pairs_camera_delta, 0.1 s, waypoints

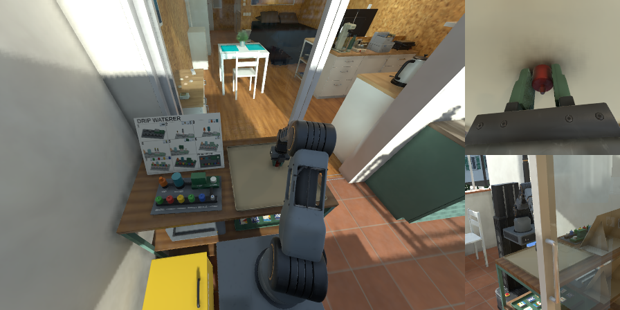R 252 43 873, 0 68 74, 100 2 -2, 28. Base. Head -7 47. Camera 693, 0 -68 -73

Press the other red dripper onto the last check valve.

position x=+0 y=-1 z=+0 rotation rx=-0.4 ry=+0.0 rz=-0.3 grip=-28 | base forward=+0 left=+0 turn_left=+0.0 | head pan=+0.3 tilt=+0.0
